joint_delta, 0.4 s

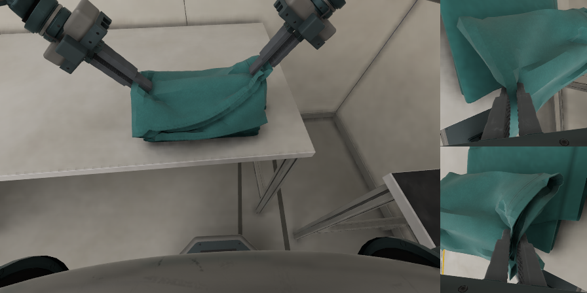R joints 103 50 -92 112 -60 65 56, 544 -117 183, -3 57 -82, 4 -82 -57, 12. L joints 102 59 -88 123 116 -65 64, 498 157 183, 3 -58 -82, 4 -82 58, 11. Torso joints 583. Base. Head -3 57. Camera 126 -3 494, 54 -3 -84, -5 -100 0

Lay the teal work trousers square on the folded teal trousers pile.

R500500500500500500500494 L500500500499501499500495 B500500500 E499500
